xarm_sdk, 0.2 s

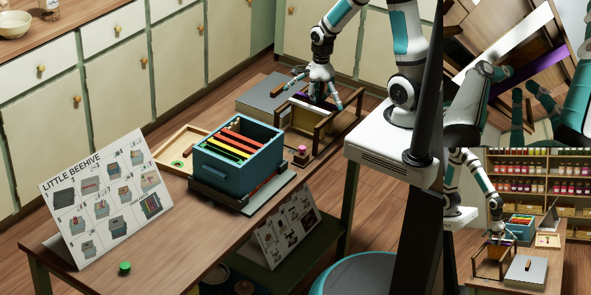R 435 -104 142, 0 0 -100, 0 -100 0, 28, tips 0 -22 146, 112 -36 129, 13 18 147, -13 18 147, -112 -37 129. Base. Camera -604 1850 1488, 49 -65 -58, -80 -60 0
arm.set_servo_cartesian([435.1, -104.3, 142.2, -179.9, 0.1, -0.2])
arm.set_gripper_position(153)
arm.move_thumb(0.0, -22.0, 146.5)
arm.move_index(111.8, -36.1, 129.4)
arm.move_middle(13.0, 18.1, 146.7)
arm.move_ring(-13.0, 18.2, 146.7)
arm.move_little(-112.4, -36.6, 129.1)
base.move(0.0, 0.0, 0.0)

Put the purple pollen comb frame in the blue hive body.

arm.set_servo_cartesian([435.4, -104.5, 137.4, -179.9, 0.0, -0.2])
arm.set_gripper_position(152)
arm.move_thumb(0.0, -21.7, 146.3)
arm.move_index(112.1, -36.2, 129.1)
arm.move_middle(12.3, 17.9, 146.0)
arm.move_ring(-12.4, 17.9, 145.9)
arm.move_little(-112.6, -36.8, 128.9)
